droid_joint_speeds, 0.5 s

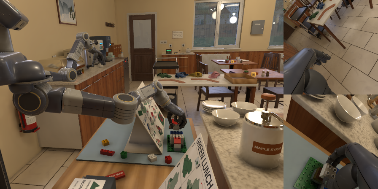R joints 25 78 -81 50 40 -76 73, 699 -277 94, 0 0 -100, 71 -70 0, 26, tips 14 26 124, 23 67 125, 6 67 125, -11 43 56, -22 42 51. L joints 28 87 2 51 4 -101 -7, 620 470 357, 0 0 -100, -94 -34 0, 96, tips 15 12 123, 21 -106 124, 4 -106 125, -13 -107 122, -28 -104 102. Torso joints 548. Base. Camera 15 -914 548, 56 77 -29, 80 -60 -3

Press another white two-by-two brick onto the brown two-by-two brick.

[-0.01, -0.06, -0.01, -0.03, -0.04, 0.06, 0.02, 0.89, 0.000, 0.000, 0.000, 0.000, 0.000, 0.000, 0.000, 0.000, 0.000, 0.000, 0.000, 0.000, 0.000, 0.000, 0.000, 0.00, 0.00, 0.00, 0.00, 0.00, 0.00, 0.00, 0.00, 0.000, 0.000, 0.000, 0.000, 0.000, 0.000, 0.000, 0.000, 0.000, 0.000, 0.000, 0.000, 0.000, 0.000, 0.000, 0.000, 0.000, 0.000, 0.000]
